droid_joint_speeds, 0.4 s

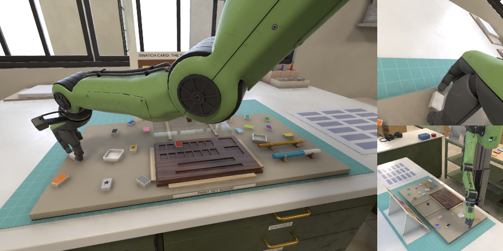R joints 29 14 55 -47 13, 640 -327 38, 2 -7 -100, 95 -30 4, 25, tips 15 19 124, 15 74 126, 6 44 74, -10 40 66. Torso joints 885. Camera 213 -9 337, 26 -86 -44, -96 -29 1

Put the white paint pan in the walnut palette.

[0.00, 0.00, 0.00, 0.00, 0.00, 0.86, 0.001, 0.018, -0.002, 0.000, -0.016, -0.001, 0.000, 0.000, 0.000, 0.000, 0.000, 0.000, 0.000]
